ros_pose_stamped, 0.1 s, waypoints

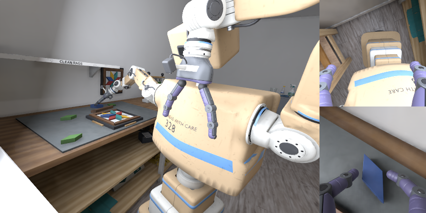R 130 -893 826, 56 -43 -71, -61 -79 0, 49, tips 0 -33 146, 0 33 147. L 227 97 1032, 0 0 -100, -1 -100 0, 126, tips 0 75 146, 0 -74 147. Base. Camera 504 311 1145, -64 -73 -24, -77 63 11
right_pose: {position: {x: 0.1299, y: -0.8928, z: 0.8259}, orientation: {x: 0.875, y: -0.296, z: 0.362, w: 0.123}}
right_gripper: {position: 0.0488}
right_thumb: {thumb_x: 0.0000, thumb_y: -0.0329, thumb_z: 0.1459}
right_index: {index_x: 0.0000, index_y: 0.0325, index_z: 0.1467}
left_pose: {position: {x: 0.2273, y: 0.0966, z: 1.0323}, orientation: {x: 1.000, y: -0.004, z: -0.001, w: 0.000}}
left_gripper: {position: 0.1261}
left_thumb: {thumb_x: 0.0000, thumb_y: 0.0746, thumb_z: 0.1460}
left_index: {index_x: 0.0000, index_y: -0.0740, index_z: 0.1466}
base: {forward: 0.0000, left: 0.0000, turn_left: 0.000}

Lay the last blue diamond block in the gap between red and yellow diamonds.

right_pose: {position: {x: 0.1302, y: -0.8923, z: 0.8187}, orientation: {x: 0.873, y: -0.302, z: 0.362, w: 0.127}}
right_gripper: {position: 0.0473}
right_thumb: {thumb_x: 0.0000, thumb_y: -0.0304, thumb_z: 0.1459}
right_index: {index_x: 0.0000, index_y: 0.0301, index_z: 0.1467}
left_pose: {position: {x: 0.2275, y: 0.0964, z: 1.0323}, orientation: {x: 1.000, y: 0.000, z: 0.000, w: 0.000}}
base: {forward: -0.0004, left: 0.0010, turn_left: 0.000}
